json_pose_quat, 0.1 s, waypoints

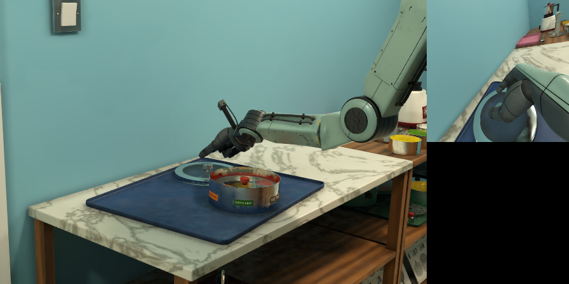R 799 -71 81, 77 23 -60, 30 -96 1, 27, tips 19 24 148, 19 88 150, 8 52 90, -13 48 80. Base. Camera -486 1218 566, 68 -69 -24, -71 -71 3
{"arm": {"position": [0.799, -0.071, 0.081], "rotation": [0.064, -0.884, -0.135, -0.442], "gripper": 0.027, "thumb": [0.019, 0.024, 0.148], "index": [0.019, 0.088, 0.150], "middle": [0.008, 0.052, 0.090], "ring": [-0.013, 0.048, 0.080]}, "base": [0.000, 0.000, 0.000]}

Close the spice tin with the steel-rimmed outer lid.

{"arm": {"position": [0.798, -0.071, 0.064], "gripper": 0.019, "thumb": [0.019, 0.030, 0.148], "index": [0.020, 0.080, 0.149], "middle": [0.008, 0.052, 0.089], "ring": [-0.013, 0.048, 0.079]}}
